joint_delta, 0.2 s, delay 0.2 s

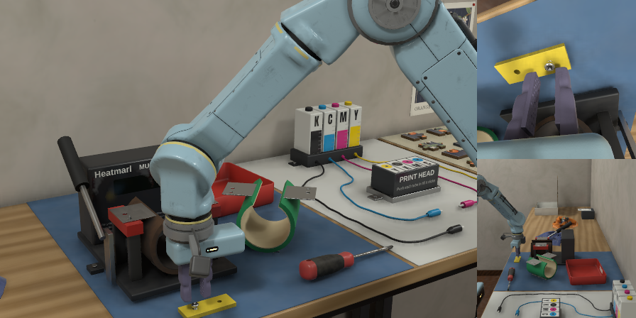R joints -63 33 -9 105 -6 48 42, 335 416 35, 0 0 -100, 7 100 0, 18. Torso joints 416. Camera -409 760 497, 83 -47 -31, -49 -87 0

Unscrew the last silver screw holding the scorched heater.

R486452428468493607628500
